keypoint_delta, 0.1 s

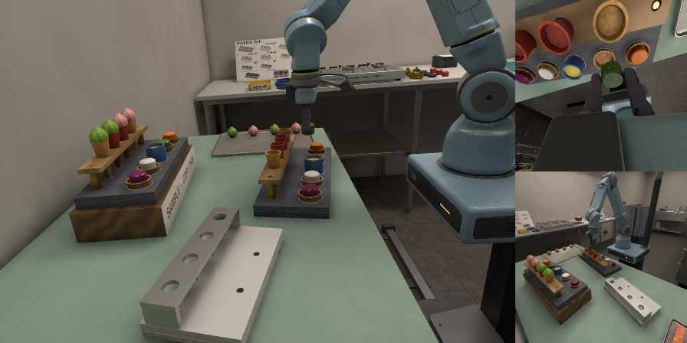R 98 211 803, 0 100 0, 19 0 98, 29. Base. Camera 1186, -3 37 93, 100 8 0

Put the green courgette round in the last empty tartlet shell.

R511531487503500504502500495
